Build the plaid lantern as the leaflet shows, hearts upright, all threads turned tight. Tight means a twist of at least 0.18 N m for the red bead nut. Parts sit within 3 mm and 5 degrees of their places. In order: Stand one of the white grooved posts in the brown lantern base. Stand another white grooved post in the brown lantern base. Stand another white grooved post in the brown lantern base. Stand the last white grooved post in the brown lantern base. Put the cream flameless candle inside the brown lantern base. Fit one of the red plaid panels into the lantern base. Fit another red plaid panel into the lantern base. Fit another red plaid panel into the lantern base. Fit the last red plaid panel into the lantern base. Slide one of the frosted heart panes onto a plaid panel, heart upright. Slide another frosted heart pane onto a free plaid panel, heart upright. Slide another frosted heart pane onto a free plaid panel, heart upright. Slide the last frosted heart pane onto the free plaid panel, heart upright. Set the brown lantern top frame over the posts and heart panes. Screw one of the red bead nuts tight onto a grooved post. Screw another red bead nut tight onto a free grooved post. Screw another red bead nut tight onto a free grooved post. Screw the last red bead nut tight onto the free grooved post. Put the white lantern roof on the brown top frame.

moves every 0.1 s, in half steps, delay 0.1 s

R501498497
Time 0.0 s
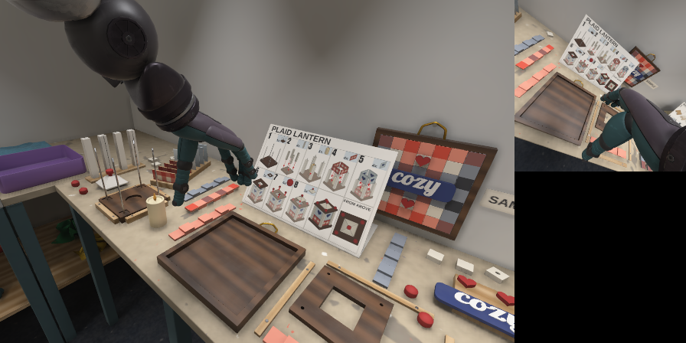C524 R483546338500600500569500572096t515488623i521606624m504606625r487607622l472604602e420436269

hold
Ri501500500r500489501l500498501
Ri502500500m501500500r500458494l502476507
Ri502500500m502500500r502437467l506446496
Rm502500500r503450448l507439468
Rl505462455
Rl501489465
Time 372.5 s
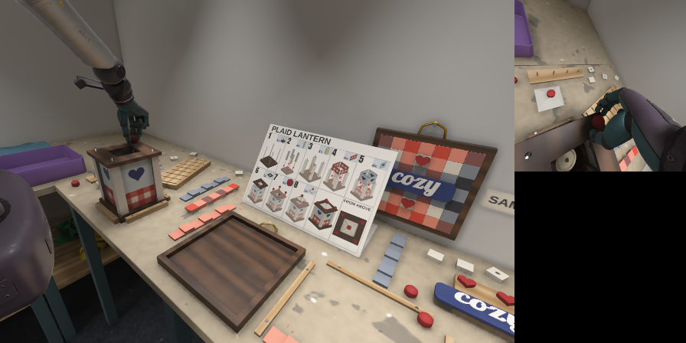C524 R397562450500599490499510599035t515522624i524572625m506572625r490541566l478539560e395453358

hold
hold
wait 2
R502498499t500512500i500489500m500488500
R506498501
Rt500511500i499489500m500492500
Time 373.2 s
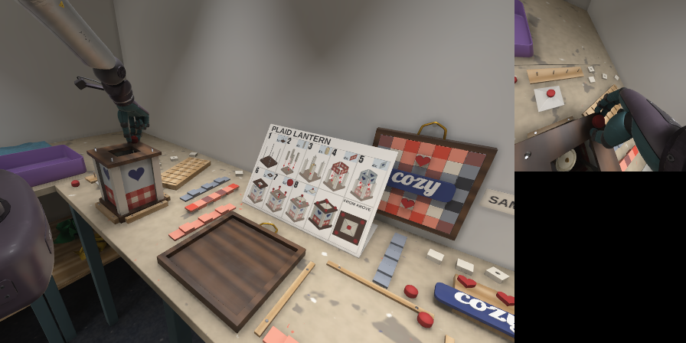C524 R397562450500599490499510599024t515527624i524566626m506566626r490541566l478539560e396453359

Rt500499500m500500499
Rt501516495i498493498m500491496r500500499l501500499
Rt503533486i497486494m499483492r500500497l501500497
Rt505544476i497480490m499477488
Rt505543477m499479489r500500497l501500497
Rt505543477i496479491m501478489r500500497l501500497
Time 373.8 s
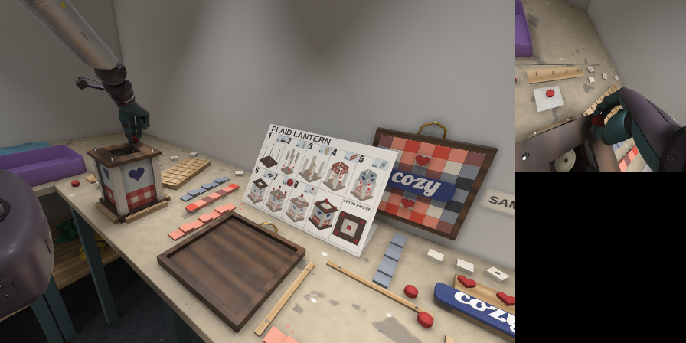C524 R397562450500599489499511599016t516531624i524561625m504562625r490540564l479539557e396453359

Rt503541478i495482492
Rm496475488r500500497l500500498
R505498497500504500500t503540479i498484493m495476488l500500498
R508498497500524500500t504537482i498487495m496476489r500501497l500500498
R509500496499544498500t504534483i499491496l500501498
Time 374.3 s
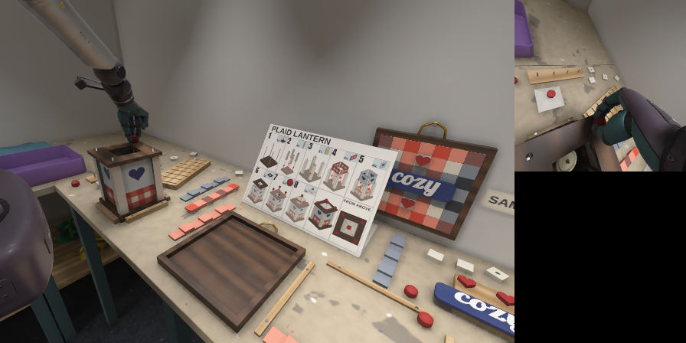C524 R396562451500599490499510599012t515533624i522555623m505565626r490540560l479539554e396453359

R511500495499542498500t500524487i499490496m503483492r500501498
Rt500517492i499487496m503492497r500501498
Rt502508497i498487496m502496499l500501499
Rt499482508i500503501m501510505r500499509l500499508
Rm501511505
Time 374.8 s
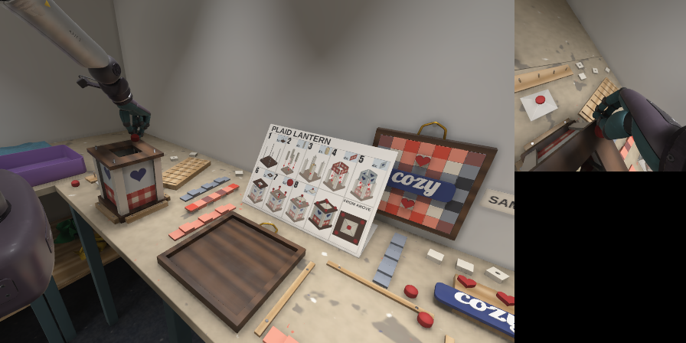C524 R398562452498600490519510598000t517553617i525555624m505550621r490542557l479540552e386455358

R499504491t498483506m502511505
Rt496482505m502510504
Rt494481505m502509504
Rt492481505
R501498497500500500500t490480505
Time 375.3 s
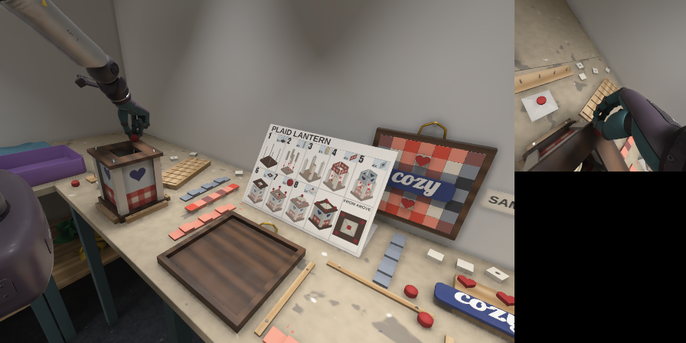C524 R397561452498600490519510598000t521545621i524559625m507558624r490540566l479539560e385455357

Rt489479504
Rt489479503m501507503
Rt489484502m500506503
Rt491494500m499500500
Rt502505499i500503500m499498498
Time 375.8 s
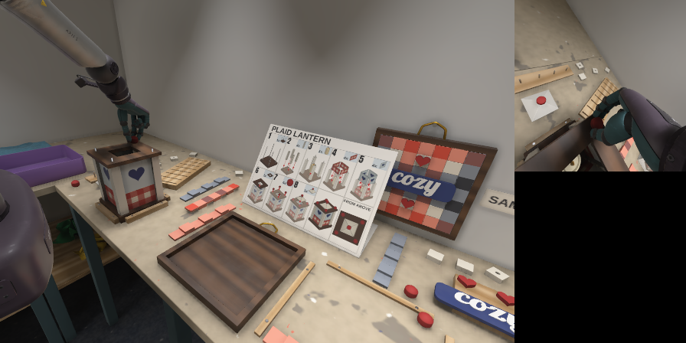C524 R397561451498600490519510598025t511522626i524559625m508565628r490540566l479539560e385455357

Rt506499498i501515500m499508497
Rt506498498i499516500
Rt504496499i499510500
Rt501499500i499502500
hold
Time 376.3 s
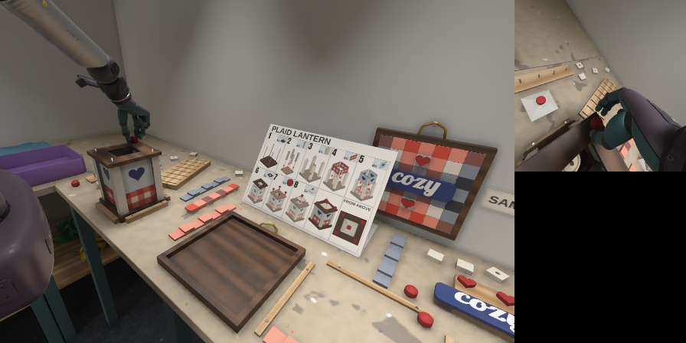C524 R397561451498600490519510598038t515521624i524574625m506572625r490540566l479539560e385455357

hold
hold
hold
hold
R501496497
R501488497
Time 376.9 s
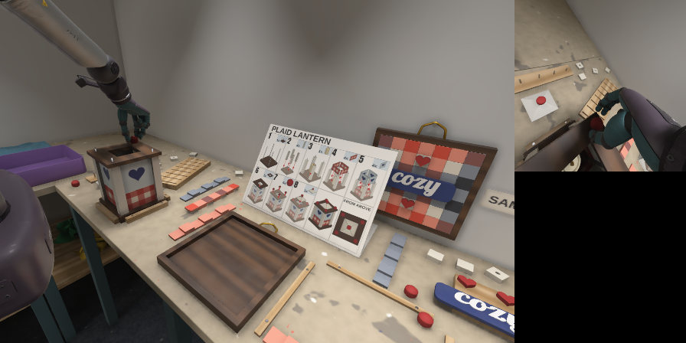C524 R397561452498600490519510598038t515520625i523573625m506573625r490540566l479539560e385455357

R501478497
R499468496
R499464496
R499470496
R501480497
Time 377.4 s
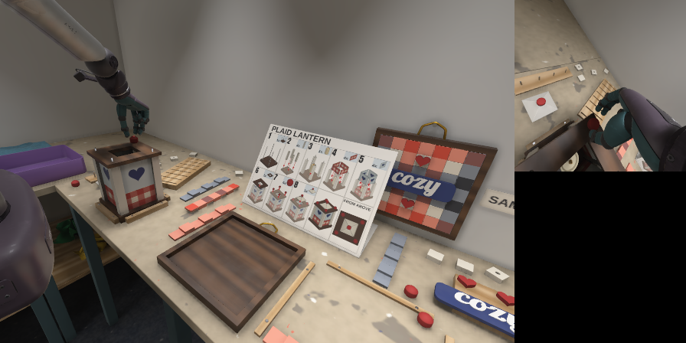C524 R397557451498600490519510598038t515520625i523573625m506573625r490540566l479539560e385454356

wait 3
Rt500501500i500499500m500499500
hold
hold
R501490497
R501480497
R501488494500488500500
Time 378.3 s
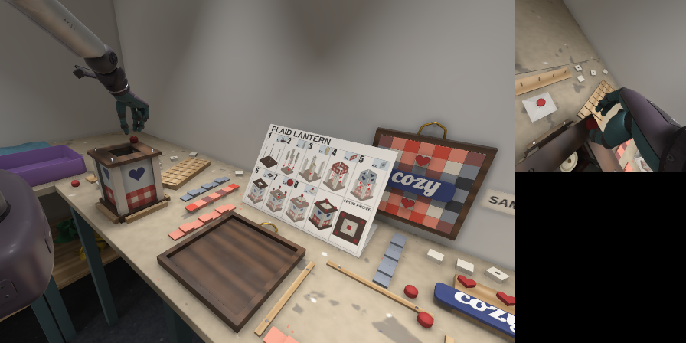C524 R397555451498599490519510598036t515521625i523572625m506572625r490540566l479539560e385453355

R503508491500472500500
R505520490500446500500
R503516493500422500500
R501512497500416500500
R499514498501424502500
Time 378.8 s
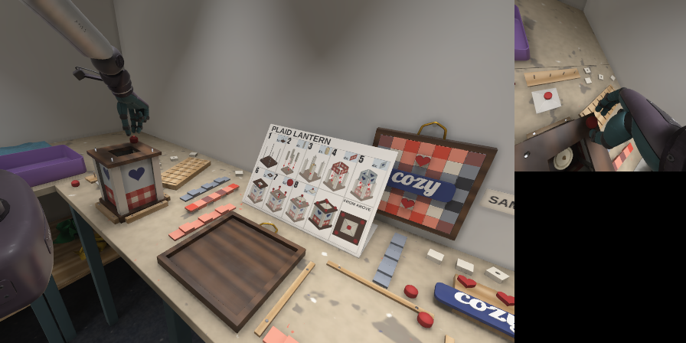C524 R398556450501599489496511599036t515521625i523572625m506572625r490540566l479539560e397450356

R499520498501448502500
R498526497501470502500
R498524497
R499518496
R499510496
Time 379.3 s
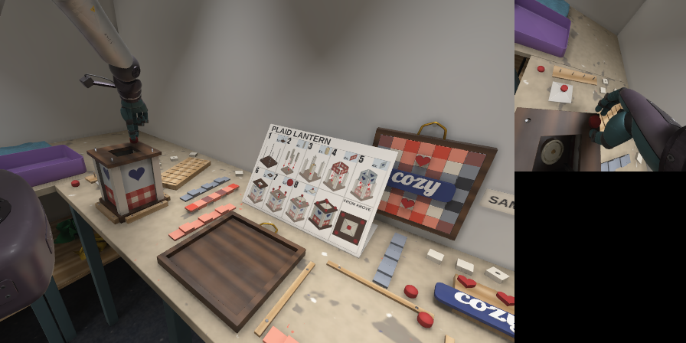C524 R398560451504599491461510591036t515521625i523572625m506572625r490540566l479539560e413453361

R501504497
hold
R501500497
hold
hold
hold
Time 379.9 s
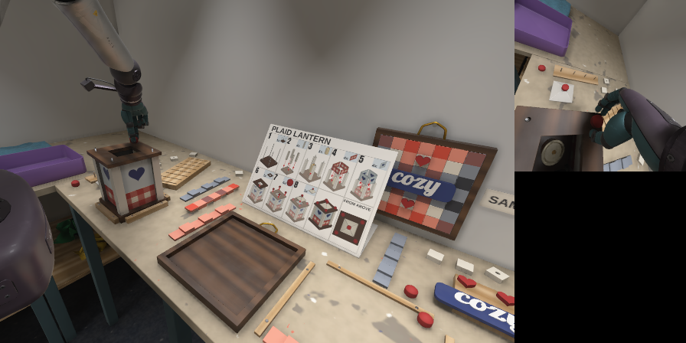C524 R398562451504599491460510591036t515521625i523572625m506572625r490540566l479539560e414453361

Rt500509500i500492500m500492500
Rt500513500i500489500m500488500
Rt500512500i500488500m500488500
Rt500505498i500499499m500500499
Rt502521492i499494497m500494496r500500498l500500498
Rt504536483i498486494m499486492r500500497l501500497
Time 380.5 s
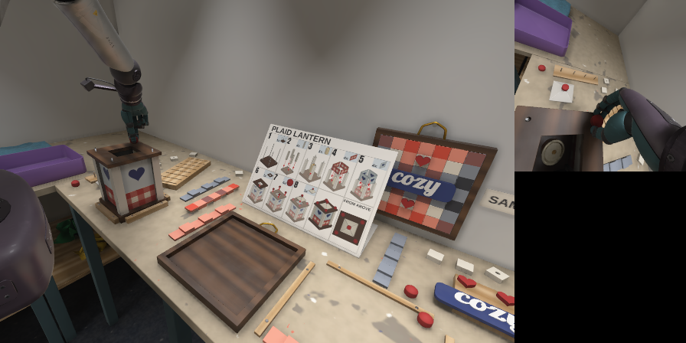C524 R398562450504599490460510591020t515529625i524564625m506564625r490540566l479539560e414453361

Rt505541479i497482493m499482491
Ri497482493m499482491r500500497l501501497
Rt505541478i497479492m499480490r500500497
Rl500500498
Rr500500497l500500498
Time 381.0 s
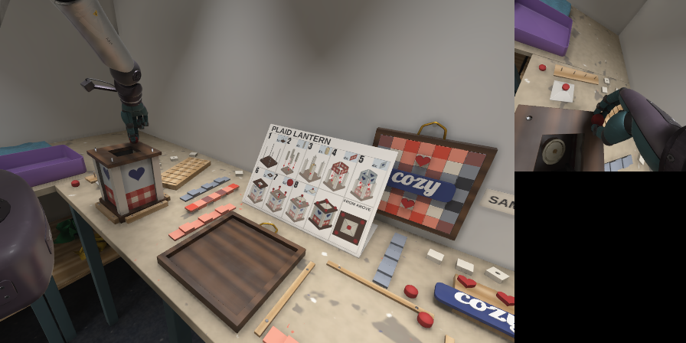C524 R398562450504599490460510591016t516532624i524562625m505563624r490540561l479540555e414453361

R500496500500504500500
R500496500500524500500i496481492r500501497l500501498
R500496500500542500500
R500496500502542499500
Rr499501499l500501498
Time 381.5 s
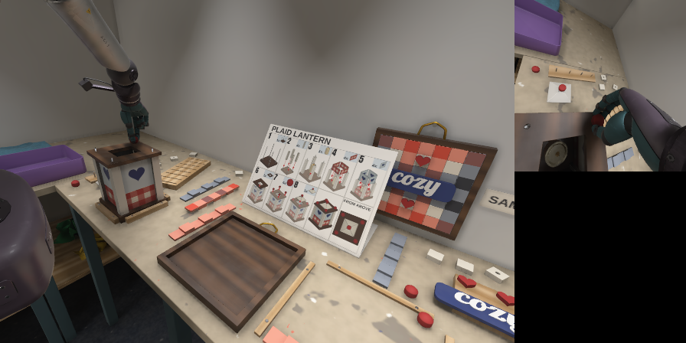C524 R398562450503599489473511596015t513531624i525561624m505563624r491541558l479541553e410453361

hold
R503496501
Rt510541478m500479490r500501499
hold
R501496502500506500500
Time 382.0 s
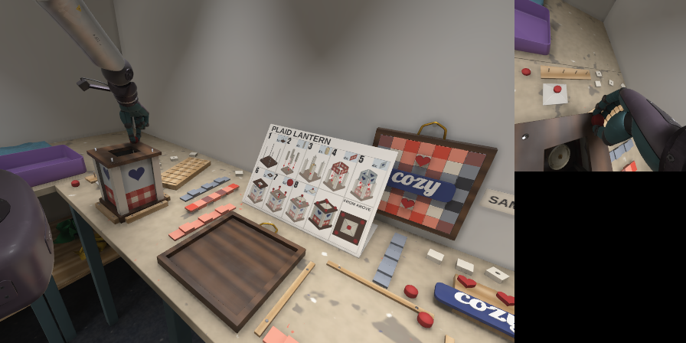C524 R398562450502599490481510598015t513532624i526561624m505563624r490542556l478542551e405452360

R501496502500514500500
R501496502500518500500i494481492m501481491
hold
hold
R499496498i496478491m497482491
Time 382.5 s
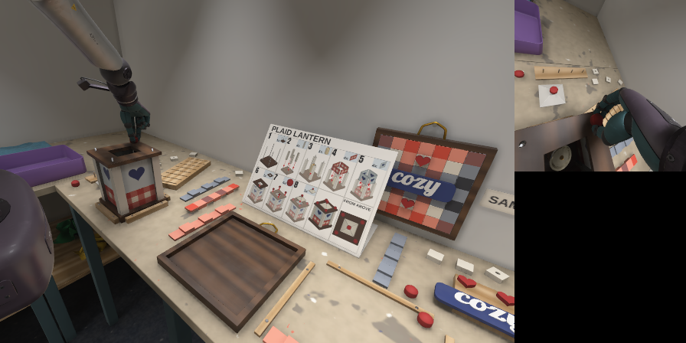C524 R398562451501599489488511599016t514531624i524563625m509562624r490542556l478542551e402453360

hold
Rt508540479
R499496498500504500500
R499496498500518500500t509538480i495479491m499484491
R499496498500532500500
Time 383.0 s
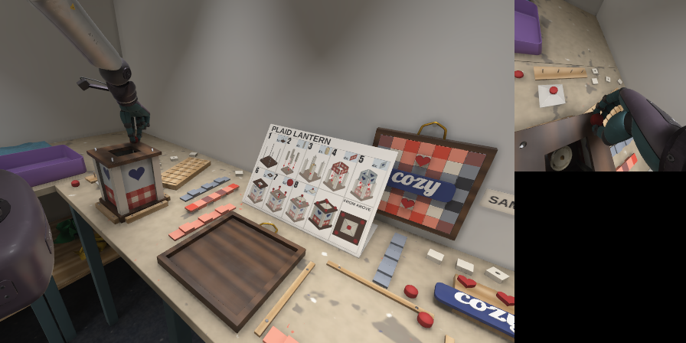C524 R398562450501599489490511599015t514532624i525563625m506561624r490542556l478542551e401453360

R499496498502532499500
Rt511539480m500484492
Rt512540479i496478491m500483492
hold
hold
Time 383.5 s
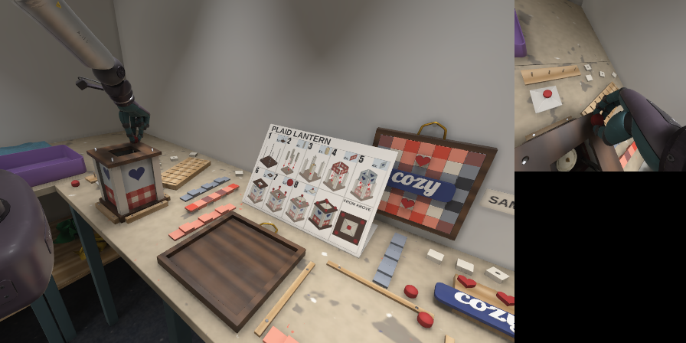C524 R398562450499599490505510599014t512532624i526562625m505561624r490542556l478542551e393453359

Rt513539479i493478490
R497496499500510500500t512537481i493479491m500485493e473508499
R499496498500526500500i495479491m500486493e442516495
R499496498500532500500t512539480m501485492
R497496499500526500500i496477490
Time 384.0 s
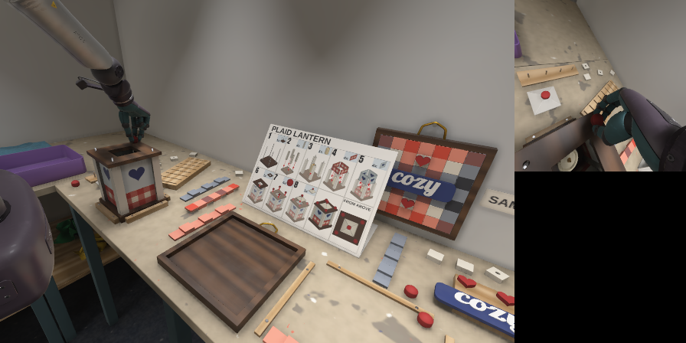C524 R398562450499599489512511599015t513532624i525563625m505560624r490542556l478542551e390454358

R497496499
Rt513537481m499485492
hold
hold
R499496498502510499500t513536482m500486493
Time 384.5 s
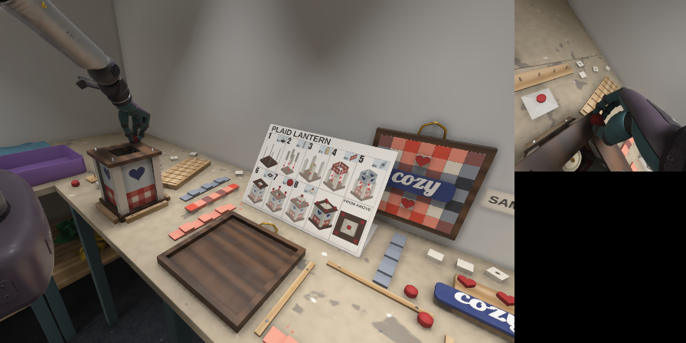C524 R398562450498599490520511597014t513532624i526562625m505561624r490542556l478542551e384456357

R499496498502518499500
R499494498500518500500
R497494499500512500500t514537481
hold
hold
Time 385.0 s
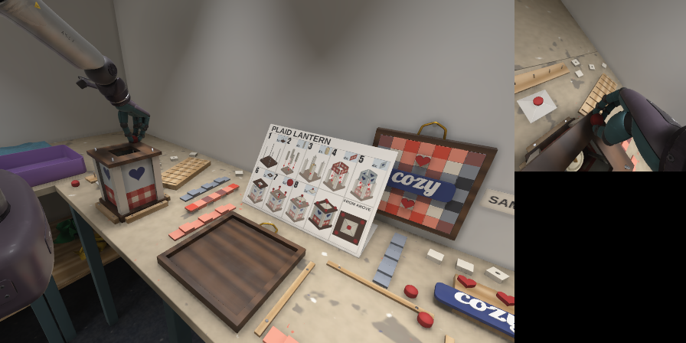C524 R398562450497599490528511596015t513532624i526562625m505561624r490542556l478542551e380457357

hold
R499496498500512500500
R499496498500520500500
R497496499500520500500
Rt515537481i494477490
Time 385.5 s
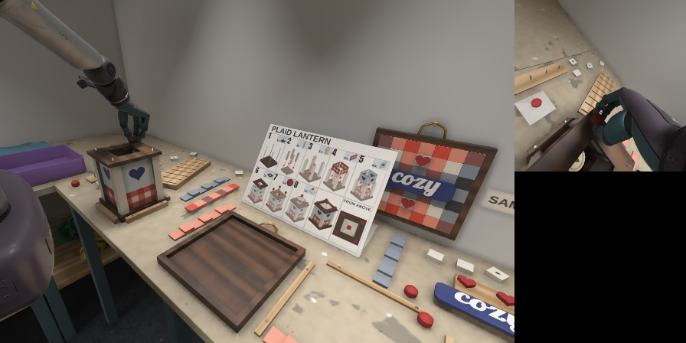C524 R398562450496599490533511594015t513532624i526562625m505561624r490542556l478542551e378458357

hold
hold
hold
R500496500500510500500
R500496500500518500500t513538479m500485492
